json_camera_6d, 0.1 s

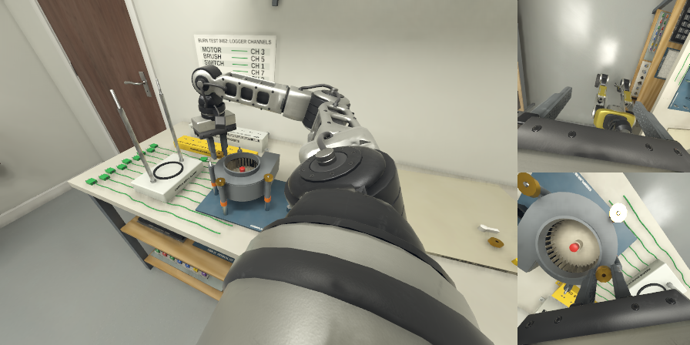R -124 -60 576, 0 79 61, -81 36 -47, 26. L -304 120 -73, 0 79 62, 41 -56 72, 110. Base. Head -66 38. Camera 492, 0 -79 -62
{"right": {"position": [-0.124, -0.060, 0.576], "rotation": [0.589, 0.497, -0.637, -0.808, 0.360, -0.466], "gripper": 0.026}, "left": {"position": [-0.304, 0.120, -0.073], "rotation": [-0.914, -0.249, 0.320, 0.405, -0.563, 0.720], "gripper": 0.110}, "base": [0.000, 0.000, 0.000], "head": [-1.153, 0.662]}

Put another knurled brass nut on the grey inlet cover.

{"right": {"position": [-0.123, -0.060, 0.575], "rotation": [0.589, 0.499, -0.636, -0.808, 0.359, -0.467], "gripper": 0.000}, "left": {"position": [-0.303, 0.120, -0.074], "rotation": [-0.914, -0.250, 0.319, 0.405, -0.563, 0.720], "gripper": 0.110}, "base": [0.026, 0.000, 0.001], "head": [-1.152, 0.662]}
